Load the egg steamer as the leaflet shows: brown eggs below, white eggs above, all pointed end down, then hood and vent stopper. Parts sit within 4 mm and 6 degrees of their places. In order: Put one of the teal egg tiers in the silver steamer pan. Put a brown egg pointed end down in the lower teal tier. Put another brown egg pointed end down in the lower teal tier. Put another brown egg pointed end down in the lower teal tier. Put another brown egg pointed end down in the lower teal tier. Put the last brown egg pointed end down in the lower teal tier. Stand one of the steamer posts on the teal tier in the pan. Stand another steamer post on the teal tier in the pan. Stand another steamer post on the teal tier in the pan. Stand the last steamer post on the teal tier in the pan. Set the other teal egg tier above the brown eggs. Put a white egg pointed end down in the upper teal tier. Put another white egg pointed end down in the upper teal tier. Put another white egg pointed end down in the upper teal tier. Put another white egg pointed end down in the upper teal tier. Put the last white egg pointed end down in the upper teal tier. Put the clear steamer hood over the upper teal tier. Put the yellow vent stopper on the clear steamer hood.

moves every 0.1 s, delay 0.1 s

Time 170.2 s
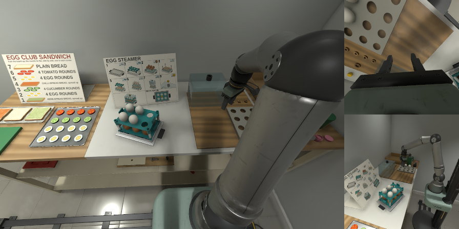C549 R575624371500600500421500438051e548527295 E498549

R554509502
R553510502
R553511502500500500500
R552512501500499500500
R552513501
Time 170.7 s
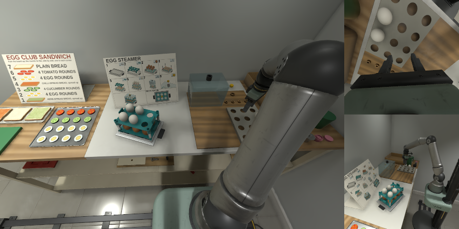C549 R604629372500600500422500437051e562534304 E498549

R544513501
R532514501
R518510501
R507504501
R501501500
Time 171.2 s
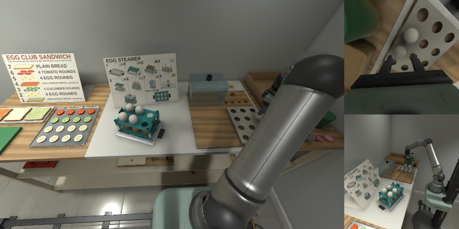C549 R622636373500600500423500437051e570541309 E498549

hold
hold
hold
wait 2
R500510501
R499521501
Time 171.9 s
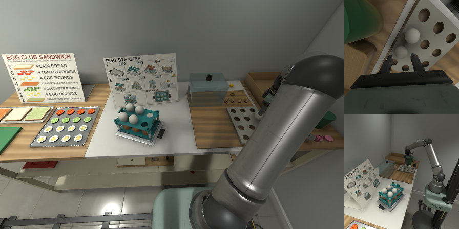C549 R622636373500600500423500437051e571541309 E498549

R499523501
R500518501
R500513500
R500509500
hold
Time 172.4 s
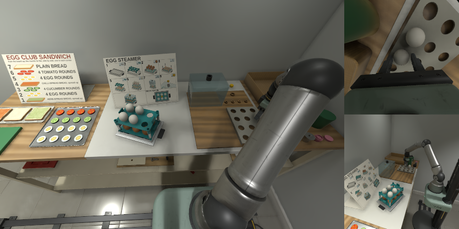C549 R622647373500600500423500437051e572544312 E498549

hold
R500500500500500500487
hold
hold
hold
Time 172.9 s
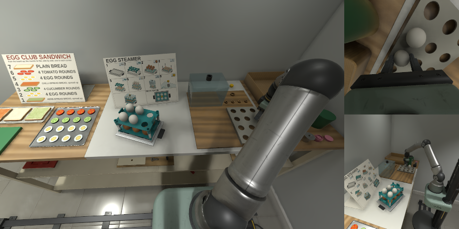C549 R622647373500600500423500437042e573544312 E498549

R500499499
R500490499
R498480499
R487474498
R474475497
R462478494500499500500
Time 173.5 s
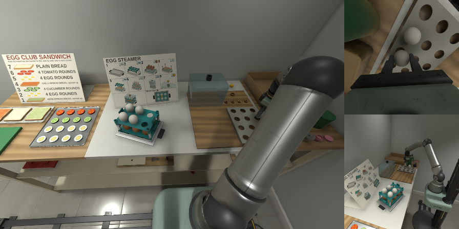C549 R618638373500600500423500437042e567538308 E498549

R455481493
R451484492
R450486492
R449488492
R449489492500499500500
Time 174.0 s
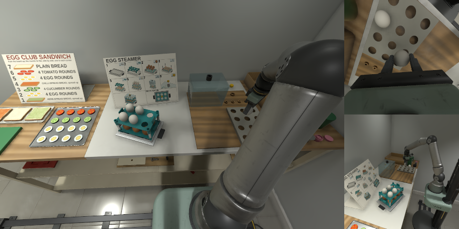C549 R593629368500600500423500436042e552528297 E498549

R449489492
R449489492
R449491492499499501500
R449491492
R449491492
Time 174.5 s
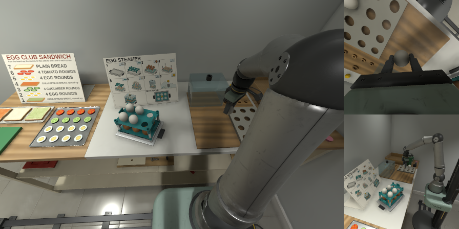C549 R564624364500600500424500435042e541523286 E498549

R449491492
R449492492500499500500
R449493492
R449493492
R449492492
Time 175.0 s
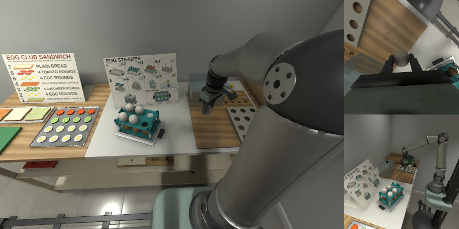C549 R535619360501600500425501434042e535521278 E498549

R449493492500499501500
R448494492
R448494492
R448494492
R449495492500499500500
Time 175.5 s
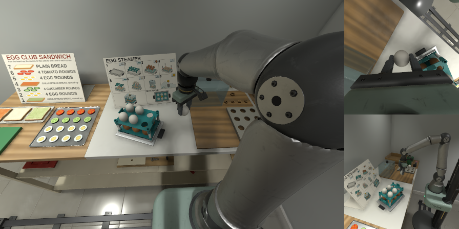C549 R506615355500600500425500434042e531520276 E498549

R449496492
R448498492
R448500492
R449503492500499501500
R453507493
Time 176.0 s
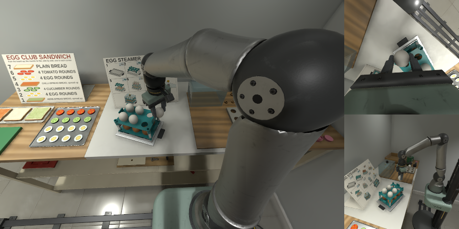C549 R477614351501600500426501433042e525522283 E498549

R466512495
R480514497
R492508499
R498502500
hold
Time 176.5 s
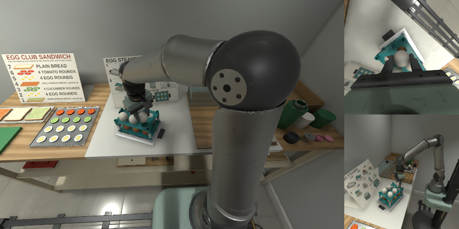C549 R464619349500600500426500433042e522524289 E498549

R500500500
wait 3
R500507500
R500515499
R500517499
R500514500
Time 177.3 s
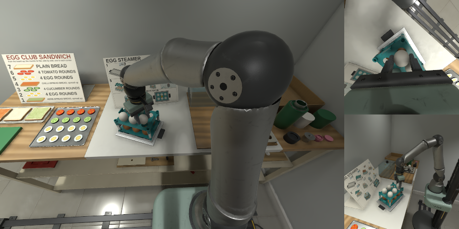C549 R464625348500600500426500432042e521525291 E498549

R500511500
R500508500
R501504500
hold
hold
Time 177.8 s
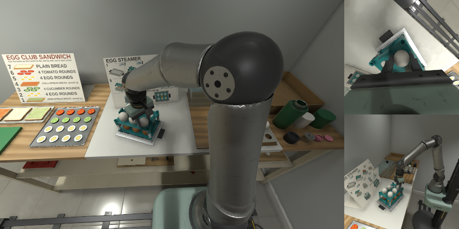C549 R464628348500600500426500432042e520526292 E498549

R500501500500500500510
R500501500500500500509
hold
hold
R500493500
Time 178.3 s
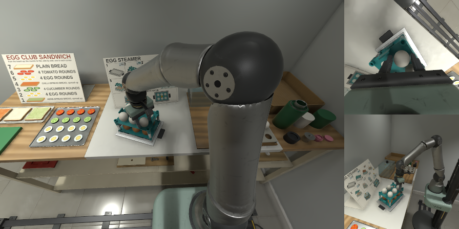C549 R464628348500600500426500432051e520526292 E498549

R500481500
R508473500
R520472501
R534476502
R546484503
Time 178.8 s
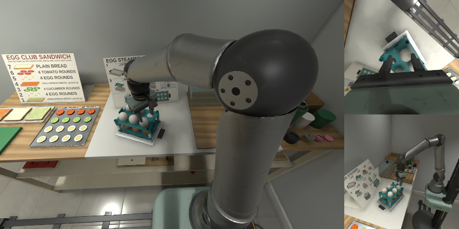C549 R473616349500600500426500432051e525522283 E498549

R553492503499499499500
R555497503
R555500504500499500500
R556502504
R556504503500499499500
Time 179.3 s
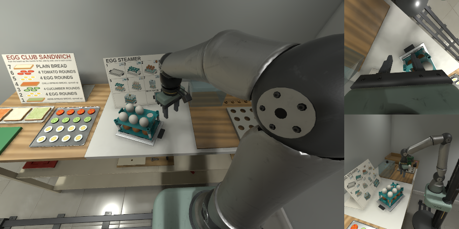C549 R503614351499600500427500431051e531520272 E498549

R555505503
R555506503500499500500
R555507504
R555507504
R555507503500499499500
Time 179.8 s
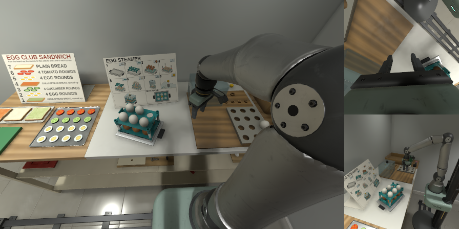C549 R534617353499600500428499430051e534520271 E498549

R555508503
R555508503
R555509503500499499500
R554509503
R554509504
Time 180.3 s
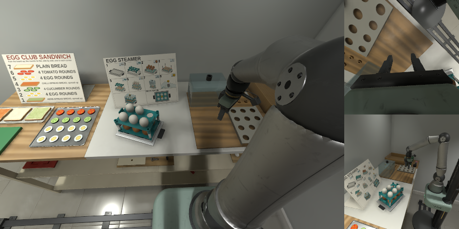C549 R565622354500600500430500429051e540521278 E498549

R555509504500499500500
R555509503
R555510503e523508519
R554510503500499499500
R554511503
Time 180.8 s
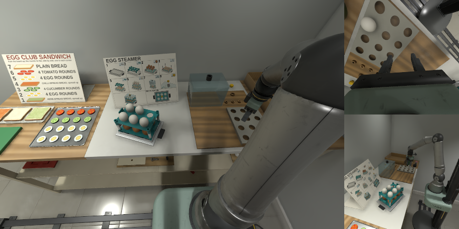C549 R595627356500600499431499428051e551525290 E498549

R553512504
R553514504
R546515503501499500500
R533514502
R519510501
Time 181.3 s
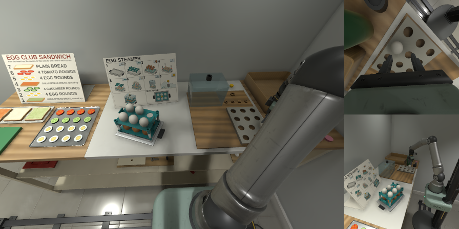C549 R621635357499600500432499427051e566534300 E498549

R507505501
hold
hold
hold
hold
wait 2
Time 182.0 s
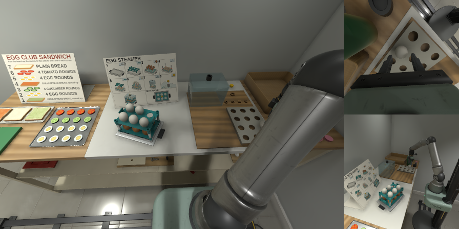C549 R623636358500600500432500427051e567535301 E498549

hold
R500511500
R500521500
R500523500
R500518500
R501512500500501499500
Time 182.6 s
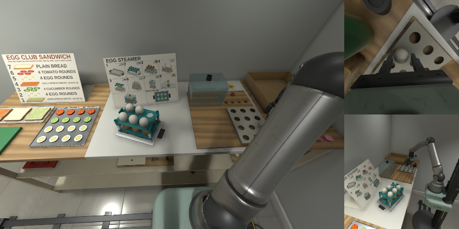C549 R623645358500600500432500427051e570537304 E498549

R500508500
R500504500500500500500
hold
R500500500
R499500500500500500487
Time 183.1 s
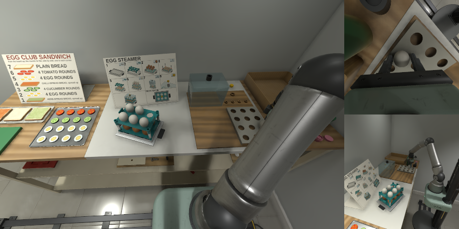C549 R623647358500600500431500427051e570538305 E498549

hold
hold
hold
R500498500
R500489500
R497479500
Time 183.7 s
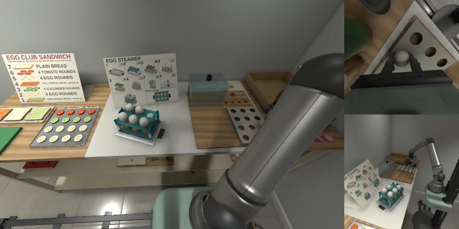C549 R623645358500600500431500427041e569537304 E498549

R487475500500499500500
R474476501500497500500
R461479502500494500500
R452483502500492500500
R448486502499490500500
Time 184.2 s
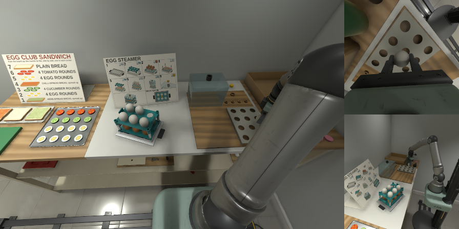C549 R607633358501600500438501422041e558529296 E498549

R447487502499489500500
R447489502500489501500
R447490502500490501500
R447491502500490500500
R447492502500490500500
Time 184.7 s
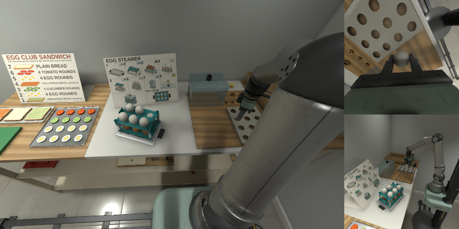C549 R577627359501600500455500411041e546524287 E498549

R448492502500489501500
R447493503500489501500
R447494502499490500500
R447493502500490500500
R447493502500489501500
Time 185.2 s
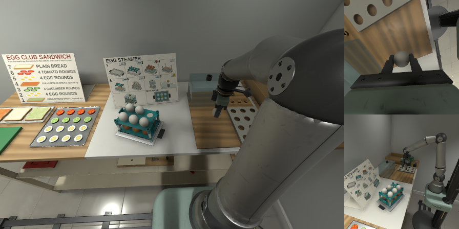C549 R547623361501600500474500404041e538522281 E498549

R446493502500489501500
R446494502500490500500
R447495502500490500500
R447495502500489501500
R447495502500489501500
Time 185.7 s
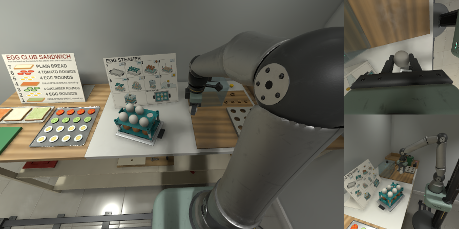C549 R518620362500600500494500400041e534522282 E498549

R446495502500490500500
R446495503500490500500
R447496503500489501500
R447497502500489501500
R447499502500491500500
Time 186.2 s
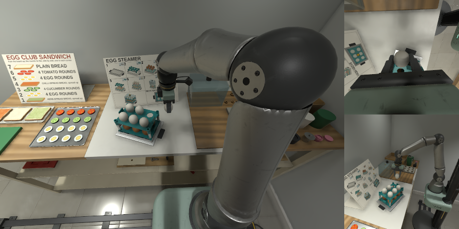C549 R488618363500600500515500401041e528524290 E498549

R449500502500493500500
R461504501
R475507501
R488504501
R496501500500499500500
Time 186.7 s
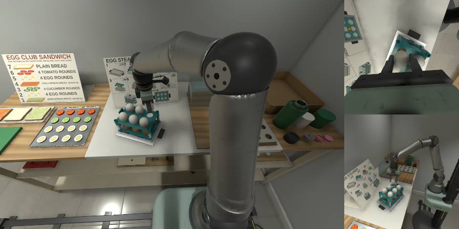C549 R469620364501600500521500402041e522528298 E498549

hold
hold
hold
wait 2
R500507500
R501514500500500501500
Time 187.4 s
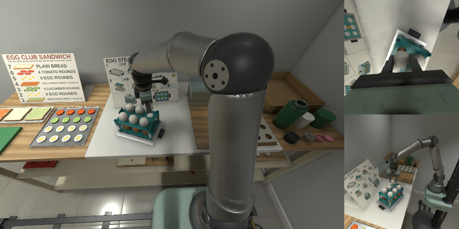C549 R469621364501600500522500402041e522528299 E498549

R501516501
R500515500
R499512500
R500508500
R501504500
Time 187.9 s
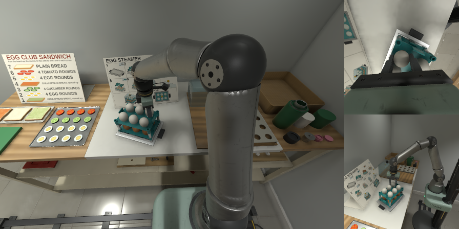C549 R469628364500600500522500402041e521529302 E498549

hold
hold
R500500500500500500510
hold
hold
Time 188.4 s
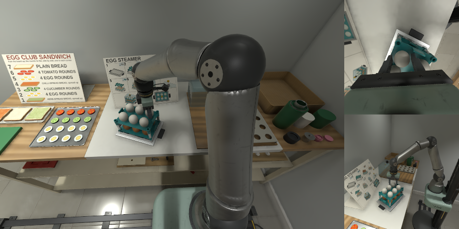C549 R469628364500600500522500402051e521529302 E498549

hold
R500499500
R500490500
R502481501
R509478506
R518480513
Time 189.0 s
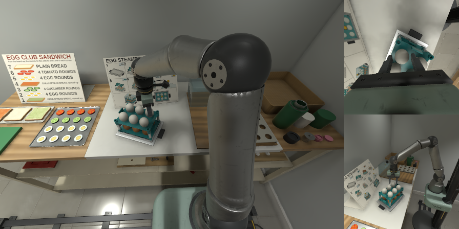C549 R471622365500600500522500402051e523528299 E498549

R529483520
R538485525500499500500
R542487528
R542488528500499500500
R542489528500498499500
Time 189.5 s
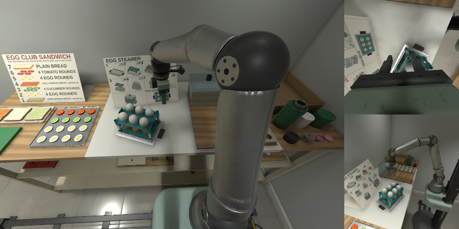C549 R491613378499600500523500403051e529528301 E498549

R542490528
R542491528500499500500
R542491528500499500500
R542491528500499500500
R542492528500499500500
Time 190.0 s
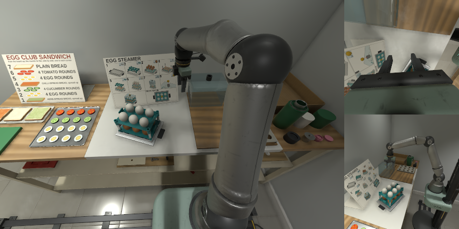C549 R515608394500600499526499403051e536532308 E498549

R543493529500498500500
R543493529
R542493528501499500500
R542494528
R542496528500499499500
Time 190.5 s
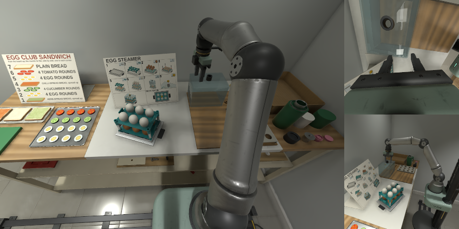C549 R539604410499600500528500404051e544540320 E498549

R540500527500499499500
R530504520
R520507513
R509505506
hold
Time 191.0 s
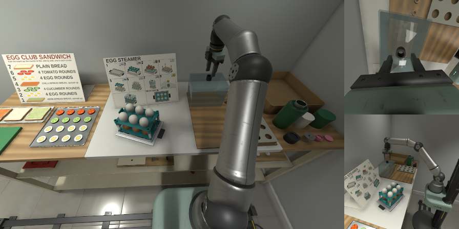C549 R553606419500600499529499404051e549550329 E498549

hold
hold
hold
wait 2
R499506501500499501500
R499512501500498501500
